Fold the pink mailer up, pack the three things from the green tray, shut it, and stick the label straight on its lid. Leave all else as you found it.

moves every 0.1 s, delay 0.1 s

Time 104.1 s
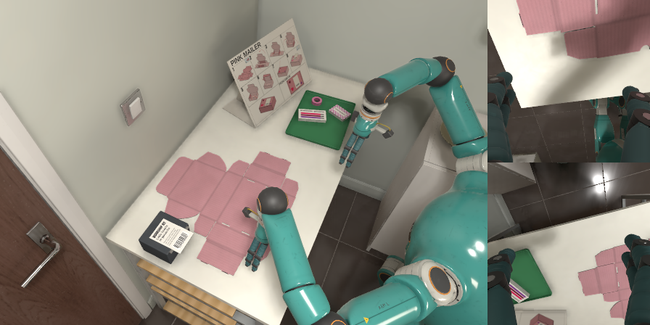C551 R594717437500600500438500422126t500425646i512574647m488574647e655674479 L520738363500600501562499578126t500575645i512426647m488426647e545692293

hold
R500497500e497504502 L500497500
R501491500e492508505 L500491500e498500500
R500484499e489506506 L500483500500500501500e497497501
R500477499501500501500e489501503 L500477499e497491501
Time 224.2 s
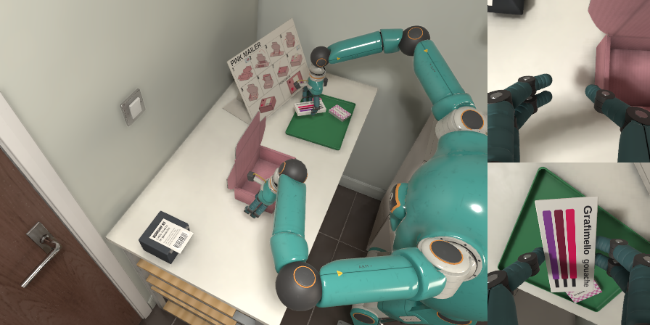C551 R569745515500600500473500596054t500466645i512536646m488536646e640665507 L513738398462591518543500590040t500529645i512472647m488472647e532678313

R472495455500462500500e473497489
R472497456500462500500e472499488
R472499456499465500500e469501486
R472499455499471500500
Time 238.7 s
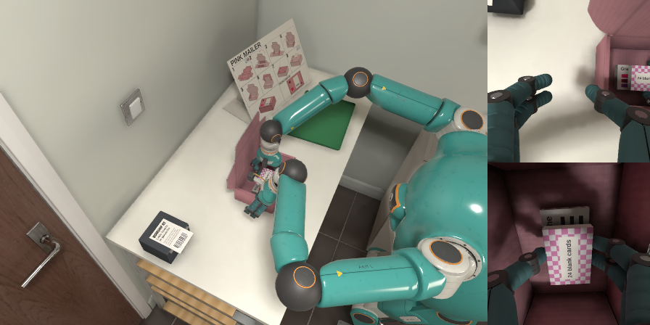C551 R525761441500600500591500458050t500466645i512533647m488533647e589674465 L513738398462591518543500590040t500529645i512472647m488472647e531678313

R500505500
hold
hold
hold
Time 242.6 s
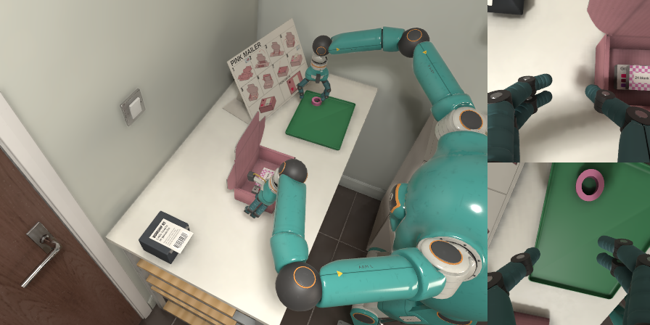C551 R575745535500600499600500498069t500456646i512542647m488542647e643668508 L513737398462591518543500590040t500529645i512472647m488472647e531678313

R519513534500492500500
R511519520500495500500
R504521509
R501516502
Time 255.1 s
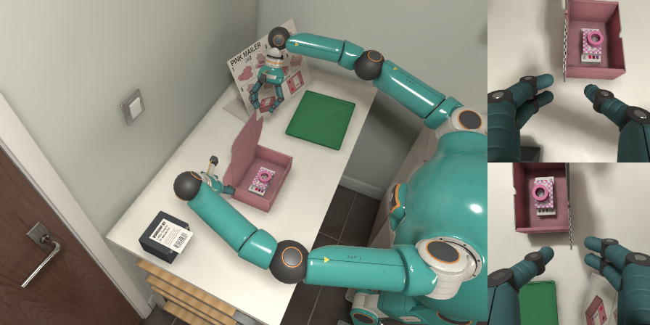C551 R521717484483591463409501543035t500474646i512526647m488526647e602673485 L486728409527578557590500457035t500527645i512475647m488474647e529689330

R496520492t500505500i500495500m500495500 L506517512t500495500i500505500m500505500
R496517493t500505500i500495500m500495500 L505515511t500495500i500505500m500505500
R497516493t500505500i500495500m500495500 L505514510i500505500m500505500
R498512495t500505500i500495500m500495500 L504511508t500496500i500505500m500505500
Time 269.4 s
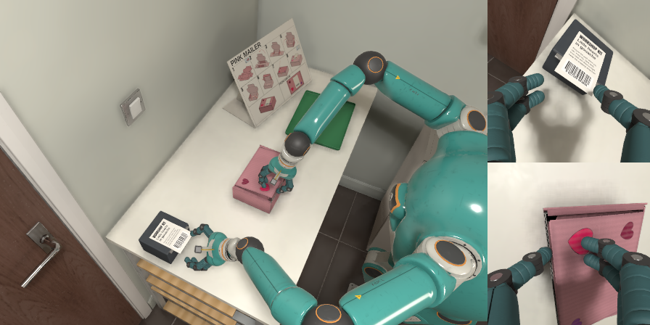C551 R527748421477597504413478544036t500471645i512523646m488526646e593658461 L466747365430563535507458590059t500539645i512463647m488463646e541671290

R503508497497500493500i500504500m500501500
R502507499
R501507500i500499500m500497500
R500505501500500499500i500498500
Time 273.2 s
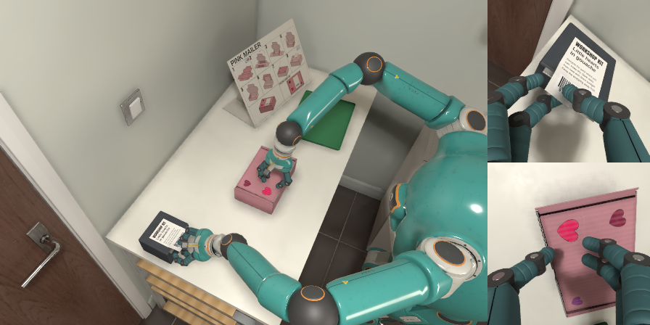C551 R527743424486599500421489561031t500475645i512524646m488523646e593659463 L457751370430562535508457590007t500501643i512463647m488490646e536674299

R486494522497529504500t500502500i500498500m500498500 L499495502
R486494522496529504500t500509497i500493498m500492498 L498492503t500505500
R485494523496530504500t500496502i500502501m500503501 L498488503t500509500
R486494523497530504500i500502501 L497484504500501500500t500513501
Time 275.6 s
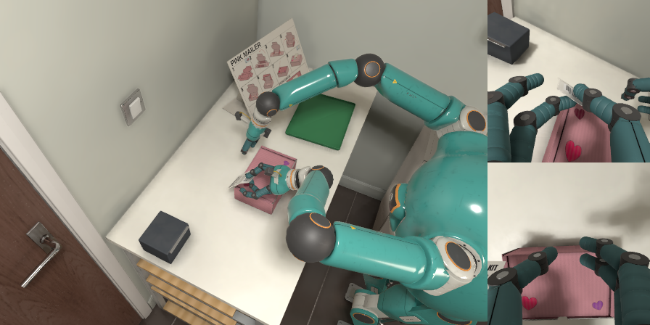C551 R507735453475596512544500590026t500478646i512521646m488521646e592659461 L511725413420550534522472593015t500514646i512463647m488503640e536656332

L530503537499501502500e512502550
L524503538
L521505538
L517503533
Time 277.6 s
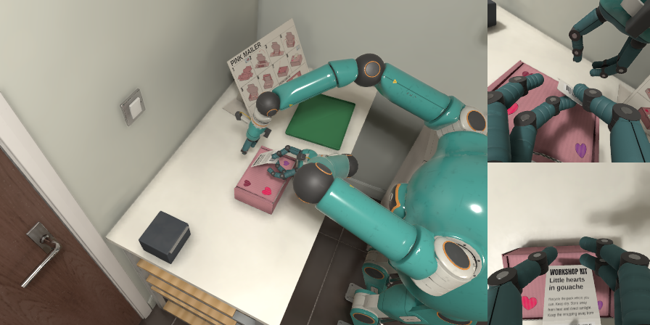C551 R507735453475596512544500590026t500478646i512521646m488521646e592659461 L531734437414535537521459589015t500514646i512463647m488503640e543668368

Le502497502
hold
hold
L500501499
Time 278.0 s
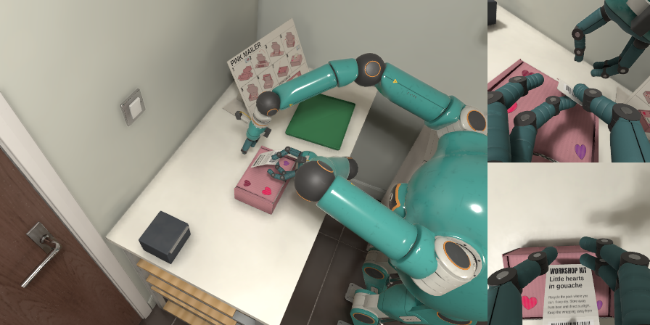C551 R507734453475596512544500590026t500478646i512521646m488521646e592659461 L531735436413533537521457588015t500514646i512463647m488503640e544668369

hold
hold
L500500500
L499503500500501500500
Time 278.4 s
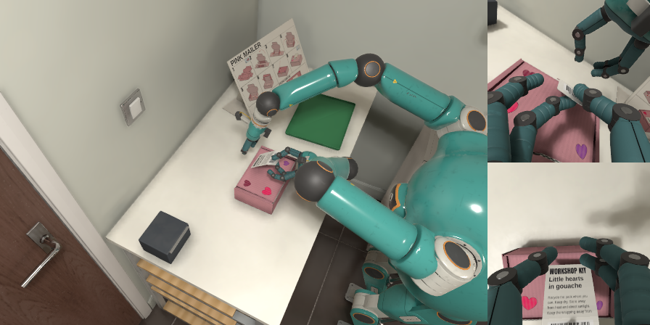C551 R507735453475596512544500590026t500478646i512521646m488521646e592659461 L531735436413533537521457588015t500514646i512463647m488503640e544668369

L499507500501501501500
L500511500501501501500
L501513499500501499500
L503512498498501496500
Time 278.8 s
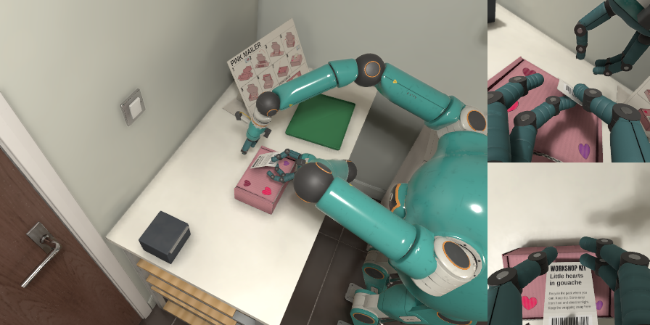C551 R507735453475596512544500590026t500478646i512521646m488521646e592659461 L531738436413532538522456587015t500514646i512463647m488503640e544670370

R501500500 L504511497497501494500
R503502498500500499500 L505511498496500492500
R506505496499500497500 L506511498495500491500
R511511493497500494500 L505511498495500490500
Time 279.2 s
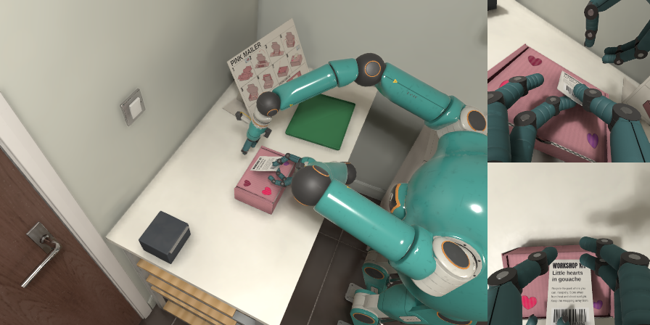C551 R507735453476596512544500590026t500478646i512521646m488521646e592659461 L532743435417541537519458589015t500514646i512463647m488503640e543672369

R516515490495500492500 L504512497495500490500
R518517489495501491500 L503510498496500492500
R517517490495501491500 L502507499497500494500
R512517492495500490500
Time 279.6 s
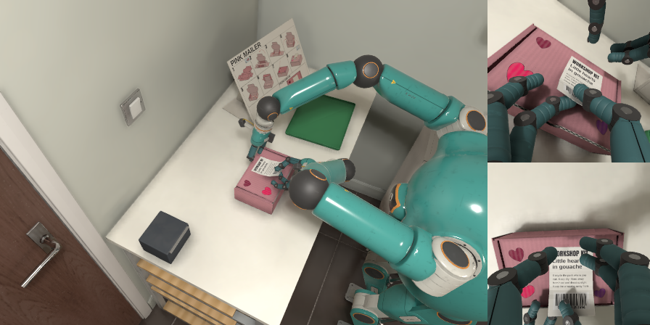C551 R514741449486599507545500589026t500478646i512521646m488521646e592661462 L534748434423554534514462591015t500514646i512463647m488503640e541672366

R506517496495500491500
R502515499497500494500
R501512500498500497500
R500509500
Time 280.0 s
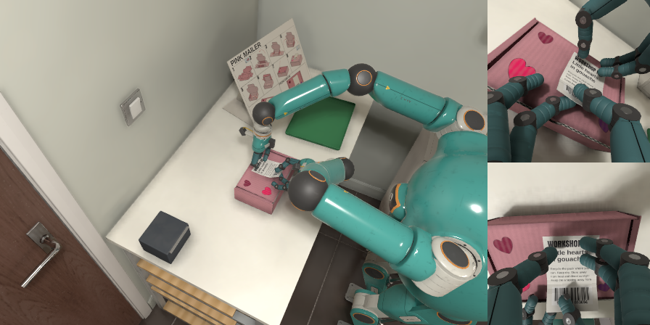C551 R517747447498600501545500589026t500478646i512521646m488521646e589668461 L535749434425557534513463592015t500514646i512463647m488503640e541672366

R500507500500500499500
hold
hold
hold
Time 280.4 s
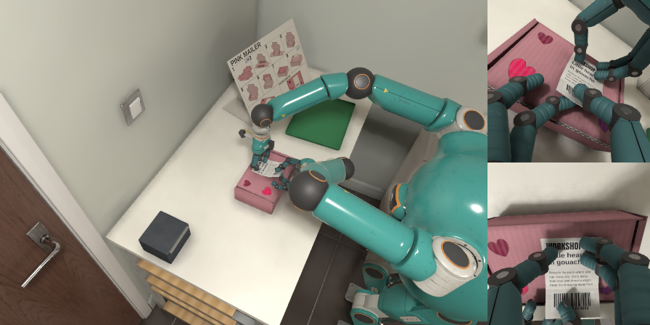C551 R517750447500600500545500589026t500478645i512521646m488521646e588671460 L535749434425556534513463592015t500514646i512463647m488502640e541672366

hold
hold
R500501500
R501499500
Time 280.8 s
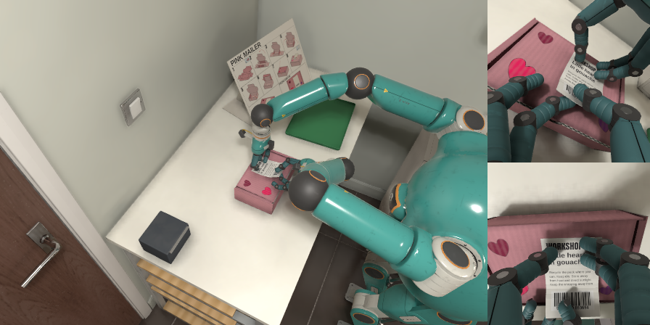C551 R517750447500600500545500589026t500478645i512521646m488521646e588671460 L535749434425557534513463592015t500514646i512463647m488502640e541672366

R503497499
R506495498
R511496494 L500500500
R515499492 L499501500
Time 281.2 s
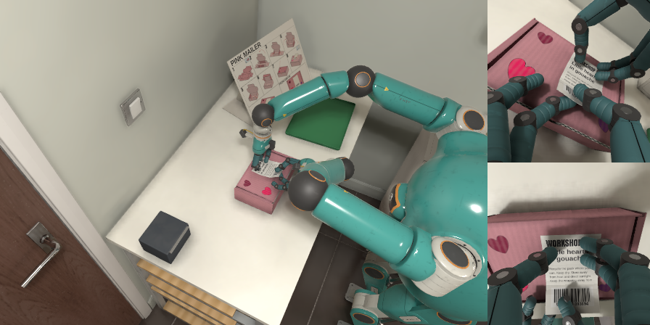C551 R518749447500600500545500589026t500478646i512521646m488521647e589669461 L535749434425557534513463592015t500514646i512463647m488503640e541672366

R514501493
R511502494 L499501500
R506504497 L499501501
R502507499
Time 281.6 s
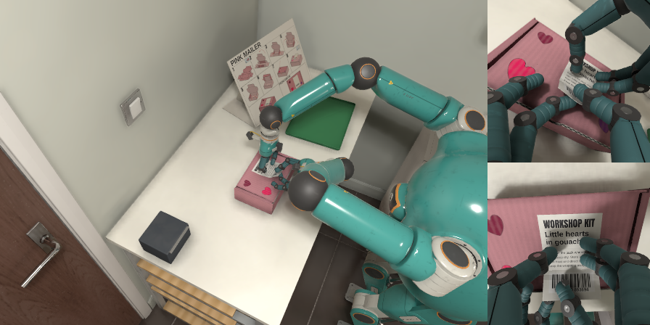C551 R524749444500600500545500589026t500478646i512521646m488521647e592664464 L534749434425557534513463592015t500514646i512463647m488503640e541672366

R500507500
R500507500
Lt500501501
Lt500502501
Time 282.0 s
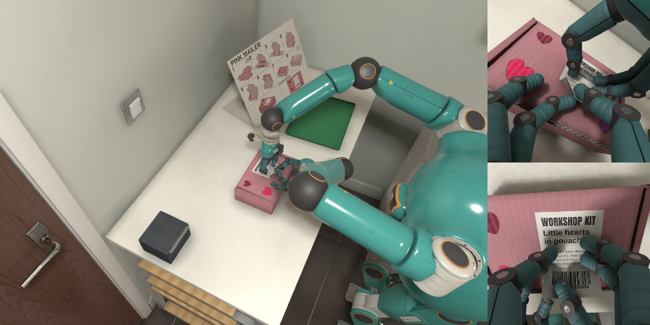C551 R525750443500600500545500589026t500478645i512521646m488521646e592664464 L534749434425556534513463592015t500514646i512463647m488502641e541672366

L499500500t500502501
hold
hold
hold
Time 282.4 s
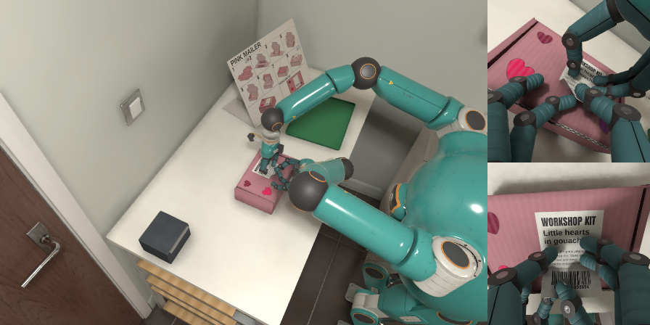C551 R525750443500600500545500589026t500478645i512521646m488521646e592664464 L534749434425557534513463592017t500516647i512463647m488502640e541672366

Ri500501501
Rm500501501 L499500501
hold
hold
hold
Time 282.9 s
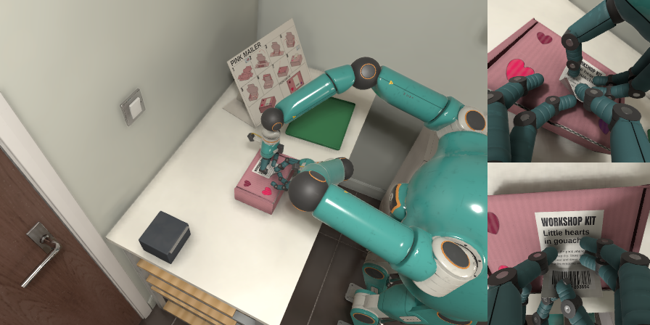C551 R525750443500600500545500589026t500478645i512521646m488521646e591664464 L534749434425556534513463592017t500516647i512463647m488502640e541672366

Lt500504499m500492506
Lm500490506
Rt500499501i500501501 Lm500491506
L499500500t500502499m500498501
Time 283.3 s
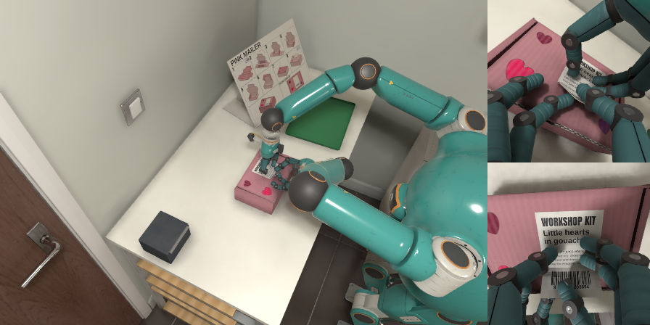C551 R525750443500600500545500589026t500478645i512521646m488521646e591664464 L534749434425556534513463592022t500519646i512463647m488497644e541672366

Lm500501499
Lm500502498
hold
Rt500498500
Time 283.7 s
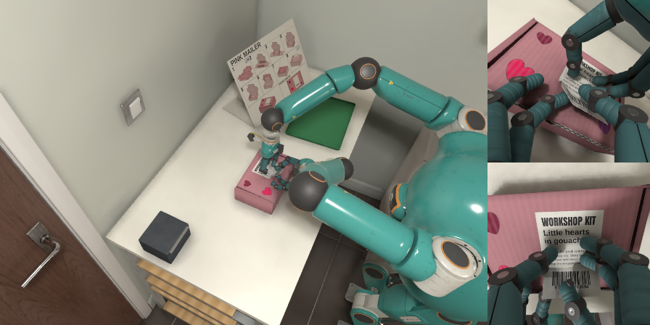C551 R525750443500600500545500589026t500478646i512521647m488521647e591664464 L534749434425556534513463592025t500520646i512463647m488495646e541672366

hold
hold
L502500499
Ri500502501 L505499498
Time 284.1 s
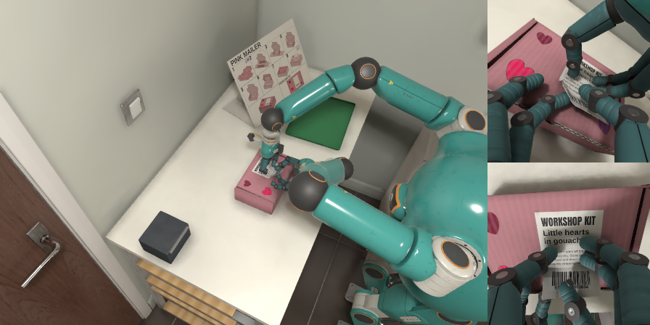C551 R525750443500600500545500589026t500478645i512521647m488521647e591664464 L534749434425556534513463592025t500521645i512463647m488495645e541672366

Rm500502501 L509499496
L511499494
L513499493e503496504
L512499494
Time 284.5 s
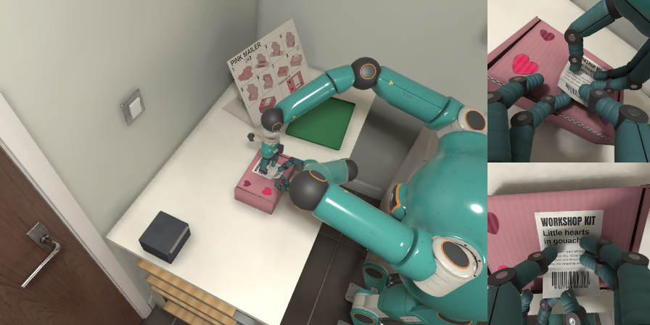C551 R525750443500600500545500589026t500478645i512521647m488521647e591664464 L538749433425557534513462592025t500521645i512463647m488496645e541672366

L509500495499500500500
Rt500499501i500503501 L506499497
L503500498
Rm500503501
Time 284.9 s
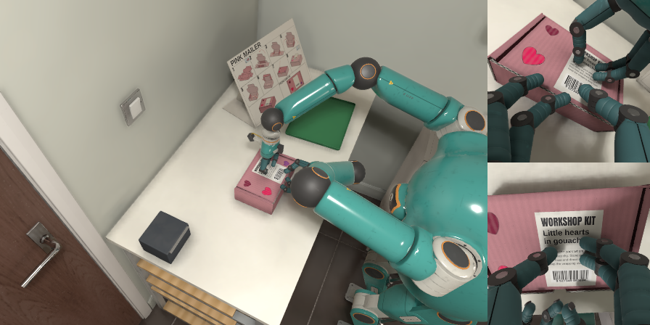C551 R525750443500600501545500589026t500478645i512521647m488521647e591664464 L542748430425557533513463592025t500521645i512463647m488496644e542671368

hold
hold
hold
Rt500498501 L498497495500500498500t500506500i500512500m500482502
R500504501 L497493488500500496500t500514500i500503500m500471502
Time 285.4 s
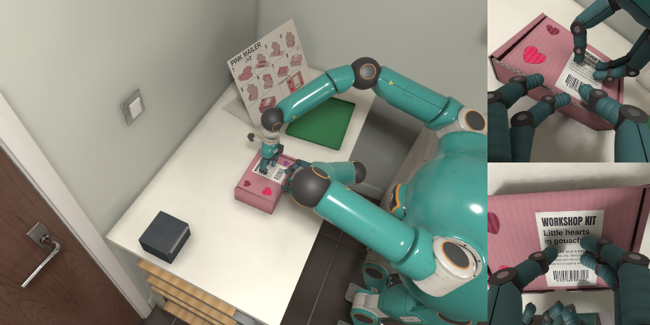C551 R525750443500600500545500589026t500478646i512521647m488521647e591664464 L543748430425557533513463592025t500521645i512463647m488495645e542671368

R500500500 L495488480499501494500t500522500i500494500m500466502
R501496500 L494485475499501492500t500526500i500481500m500468501
R506495497t500498500m500501500 L490485472498501492500t500526500i500476500m500470500e489478457
R511496494t500500499i500499499m500499499e505487501 L486487469496502492500e492479452
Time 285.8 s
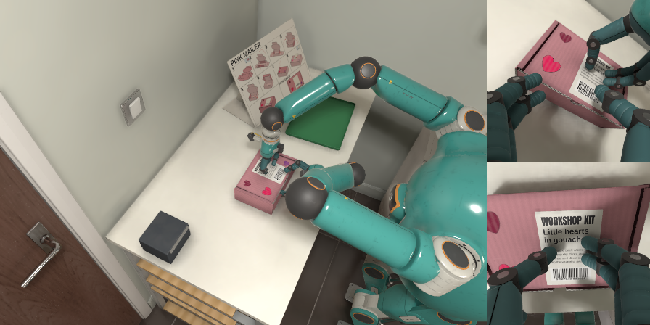C551 R525749443500600500545500589029t500477646i512523647m488523647e592664464 L541744422430563534511463592061t500540646i512461647m488464647e538666357

R516498492t500501499m500498499 L479490466494503492500e492482445
R518500491i500498499 L472492464492504491500
R515501492i500499500 L469493464491505491500
R511505494 L469495464491505492500e505489444
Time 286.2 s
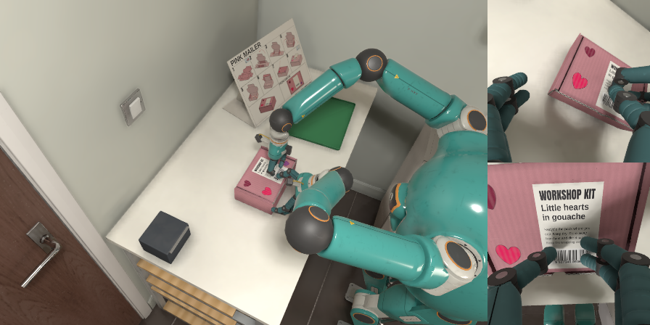C551 R532748440500600500545500589028t500477646i512522646m488522647e594658465 L531738406441575530511470595098t500558646i512443647m488443647e536658333

R505505497 L469494464491504492500
R502507499 L471493465491504492500
R500506500 L476494471493504493500
R500504500 L483497479495503495500
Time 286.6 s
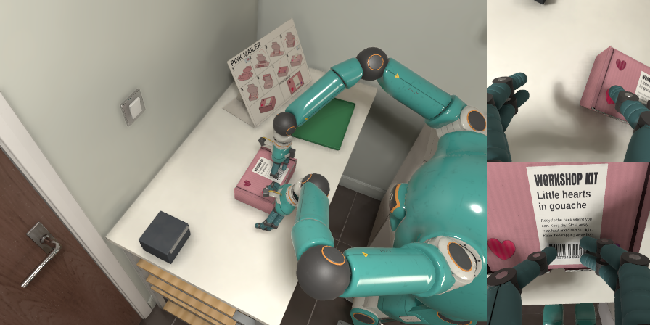C551 R534750439500600500545500589027t500477645i512521646m488522647e595657466 L519736391452584524514480597098t500558646i512443647m488443647e539654311

L491499490
L496500497
L499501500499500500500
R500503500t500501500
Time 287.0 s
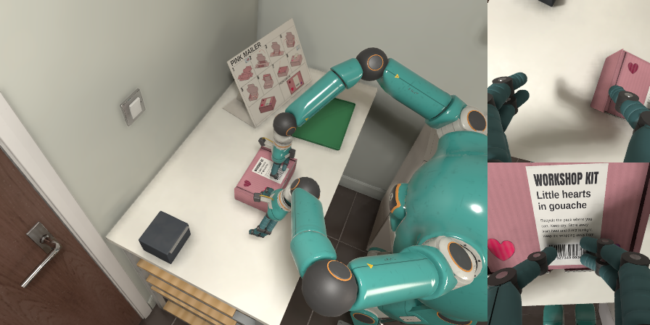C551 R534750439500600500545500589027t500477645i512521646m488522647e595658466 L515735387455586523516483597098t500558646i512443647m488443647e541655304

hold
R500502500t500496500i500505500m500504500
R500498500500499501500t500485500i500515500m500513500
R501492501501499503500t500474499i500527500m500521500
R503483503503500505500t500470499i500531499m500526500
